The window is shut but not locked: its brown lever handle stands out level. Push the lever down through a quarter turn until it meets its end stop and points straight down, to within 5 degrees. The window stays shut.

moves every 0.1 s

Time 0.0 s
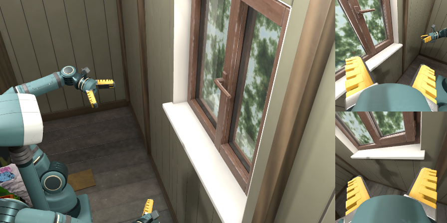C538 R491748422563531571569520430087e385694381 L428701539586523454449527418087e318706514

hold
R500498500 L500498500
R500492500e500492500 L500492500e500492500
R500484500e501483500 L500485500e500483500
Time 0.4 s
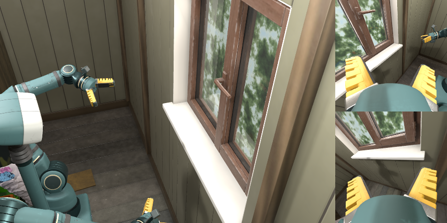C538 R491745422563531571569520430087e385693381 L428698539586523454449527418087e318705514

R500478500e500478500 L500478500e500478500
R500475500e498479500 L500475500e501478500
R500475500e498479500 L500475500e501478500
R500477500e499479500 L500477500e501479500
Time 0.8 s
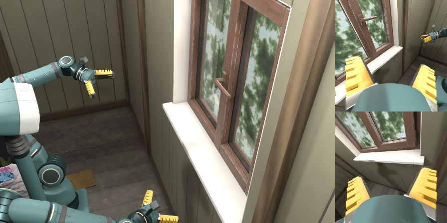C538 R491734422563531571569520430087e384683381 L428687539586523454449527418087e319695514

R500480500e500480500 L500480500e500480500
R500481500e500480500 L500481500e500480500
R500481500e501479500 L500480500e500480500
R500481500e500480500 L500480500e500480500
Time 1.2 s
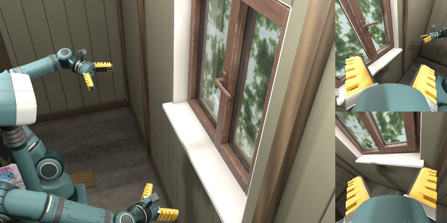C538 R491725422563531571569520430087e384674381 L428678539586523454449527418087e319686514

R500481500e500480500 L500481500e500480500
R500485500e503479500 L500485500e499481500
R500493500e503486499 L500493500e498488500
hold
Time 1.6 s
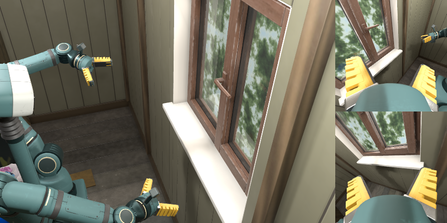C538 R491720422563531571569520430087e385666381 L428673539586523454449527418087e318678514

hold
hold
hold
R502492507500500499494
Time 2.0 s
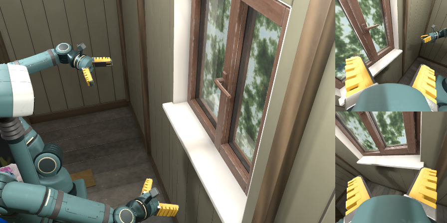C538 R491720422563531571569520430087e385666381 L428673539586523454449527418087e318679514

R504485514500499497479
R507476524500499495500
R510469532500499494464
R512466535500499494500
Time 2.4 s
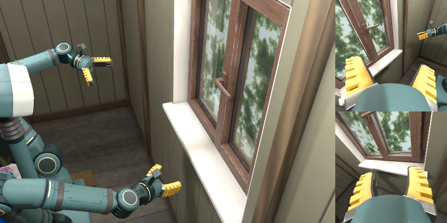C538 R495709434564526572572514432053e386666381 L428673539586523454449527418087e318679514

R514466536500499494473
R515467536500498493500
R516467536500498493481
R518469535500499493500
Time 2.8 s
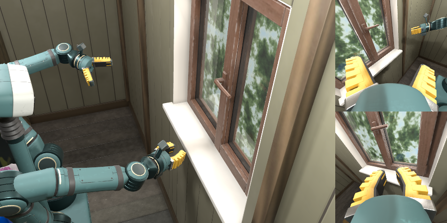C538 R501696448564521574574508433024e393666381 L428673539586523454449527418087e318679514

R520469536501499493484
R522471534501499493500
R524472535500498493491
R526474534500498493500
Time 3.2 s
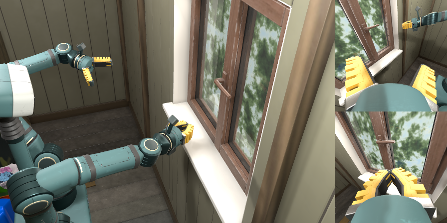C538 R512682466564514576576499435000e408666383 L428673539586523454449527418087e318679514

R528475534500499493500
R530476534500499493500
R532478533500499493500
R535481532500499493500
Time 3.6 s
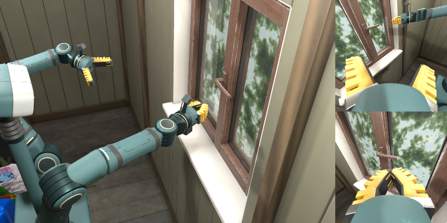C538 R523673479564508577577492437000e426669389 L428673539586523454449527418087e318679514

R537482531500499493500
R539484531500498493500
R537487528501498494500
R529492521500499495500
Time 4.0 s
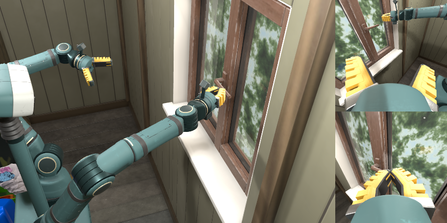C538 R541666494562501579578484439000e442674403 L428673539586523454449527418087e318679514

R518496512500500497500
R508497504500500498500
R503499500
hold
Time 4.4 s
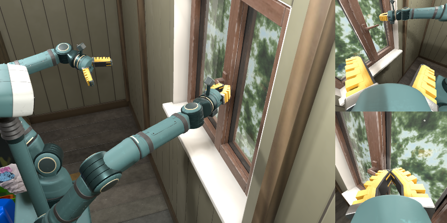C538 R545665496562500579577482439000e447677408 L428673539586523454449527418087e318679514

hold
R505501504
R510501507
R515503511
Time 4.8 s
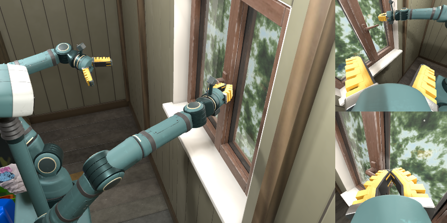C538 R547665497562500579577482439000e448678411 L428673539586523454449527418087e318679514

R518505514
R516509514
R513512512
R508511507
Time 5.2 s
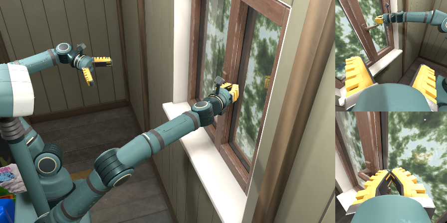C538 R554669503562500579577482439000e454683418 L428673539586523454449527418087e318679514

R504510503
R504510500501500501500
R506512501502500503500
R507514502503500503500
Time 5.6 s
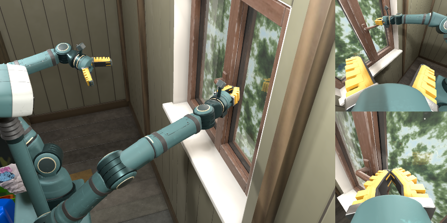C538 R555672503562499579578486439000e456685418 L428673539586523454449528418087e318679514

R508520504502501504500
R509527506501500505500
R509534508501500505500
R508537511502500506500
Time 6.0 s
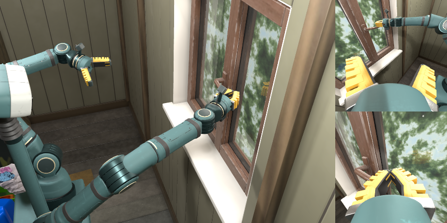C538 R555677503562498578578494438000e459687415 L427673538586523454449528418087e318679514

R506538515503500506500
R504539519503500506500
R502539524503499507500
R499536528503499507500
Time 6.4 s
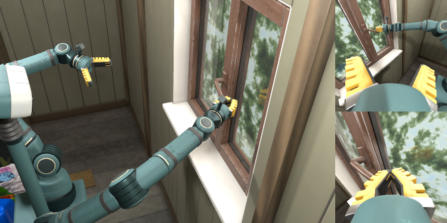C538 R555688506562499578578507438000e466694409 L428673537586523454449528418087e318679514

R497533531504499507500
R495529534505499508500
R493524536505500508500
R491520538504500507500
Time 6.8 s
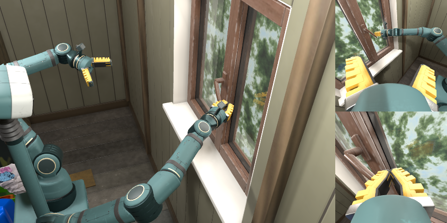C538 R553697513563500578576521439000e476709407 L428673537586523454449528418087e318679514

R490516539505499506500
R489511538505499506500
R489507537504500505500
R489503536
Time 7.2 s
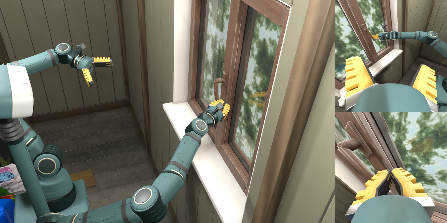C538 R551701521563500578574530440000e479716411 L429673537586523454449528418087e318679514

R489500535501499501500
R489498533
R489497530
R489496528
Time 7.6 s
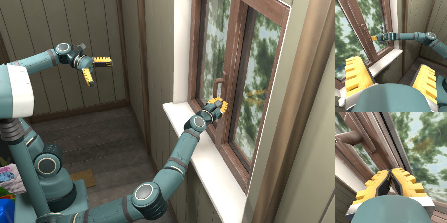C538 R550702526562501578574531440000e480717416 L429673538586523454449528418087e318679514

R489496527
R490495525
R490495525
hold
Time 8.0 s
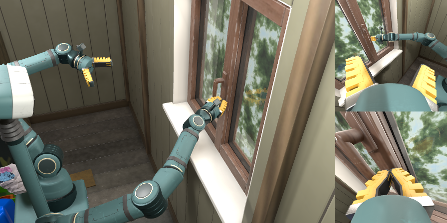C538 R550702527563501578574530440000e480718417 L429673537586523454449528418087e318679514

hold
hold
R491495523
R492495518
R494495512
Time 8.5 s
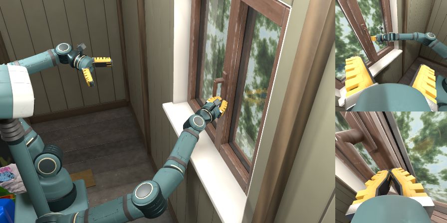C538 R550702527562501578574530441000e480717417 L429673538586523454449528418087e318679514

R497495503
R499495493
R498495484
R495496476501501500539
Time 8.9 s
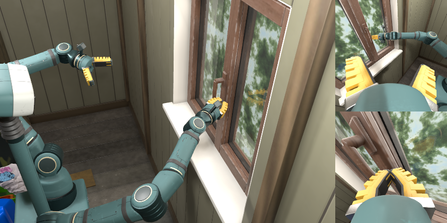C538 R549701523561500579575531441000e480717411 L428673539586523454449527418087e318679514

R488499468
R478499466500500500540
R470497467500500500540
R466496470500500500540
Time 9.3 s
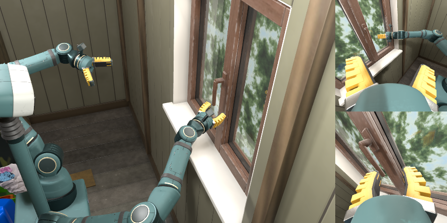C538 R539700507562500578574531441054e478717394 L428673539586523454449527418087e318679514

R471498477500499500539
R481500485
R491500494
hold
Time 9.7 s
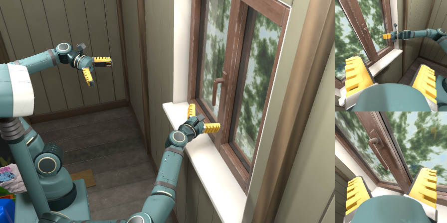C538 R532700501562500579575531441087e476716384 L428673539586523454449527418087e318679514

R499500501
hold
hold
hold
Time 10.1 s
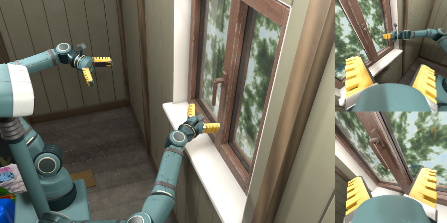C538 R532700502562500579575531441087e476716384 L428673539586523454449527418087e318679514

R500500500
hold
hold
hold
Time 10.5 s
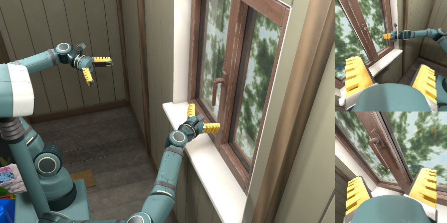C538 R532700502562500579575531441087e476716384 L428673539586523454449527418087e318679514

done
